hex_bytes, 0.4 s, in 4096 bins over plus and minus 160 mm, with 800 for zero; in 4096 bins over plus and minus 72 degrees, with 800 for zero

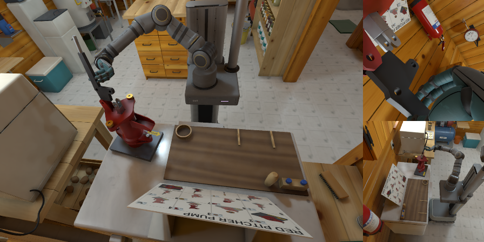R -340 355 501, -31 -18 -93, 95 -14 -29, 18, tips 12 23 104, 20 54 105, 5 54 105. Base. Camera 722, -7 78 63, 100 9 0

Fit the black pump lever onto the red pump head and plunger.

8797EE85D81689A803F52800800800800800800800800800800800800
